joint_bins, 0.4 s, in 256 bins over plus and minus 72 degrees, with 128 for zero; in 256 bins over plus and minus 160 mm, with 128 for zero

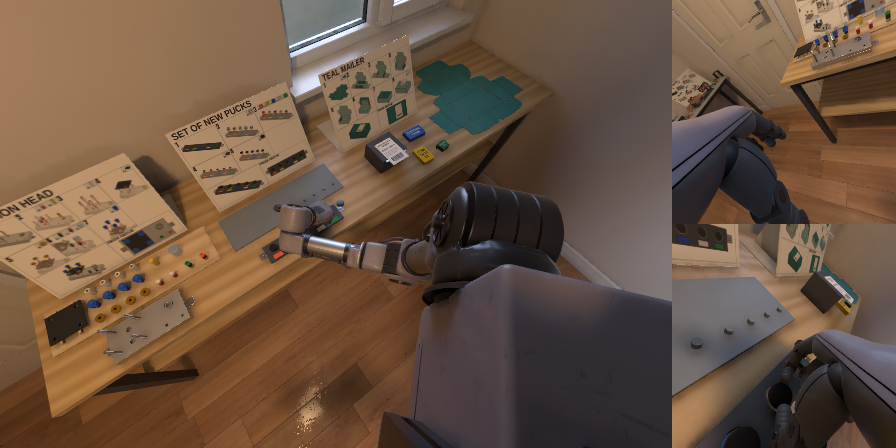R joints 0 12 81 -21 -96 113, 347 -462 19, 1 1 -100, -41 -91 -2, 13, tips 13 27 107, 22 64 109, 5 45 63, -12 43 56, -28 40 51. L joints -29 19 141 8 -74 16, 320 310 187, 0 0 -100, -100 0 0, 96, tips 15 12 123, 26 -105 124, 5 -106 125, -16 -106 122, -40 -102 103. Torso joints 612. Base. Camera 176 -61 865, 11 -43 -89, -97 -25 0

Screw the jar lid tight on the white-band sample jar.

128 128 128 128 128 128 51 128 124 128 129 131 128 128 128 128 128 128 128 128 128 128 128 128 128 128 128 128 255 128 128 128 128 128 128 128 128 128 128 128 128 128 128 128 128 128 128 128
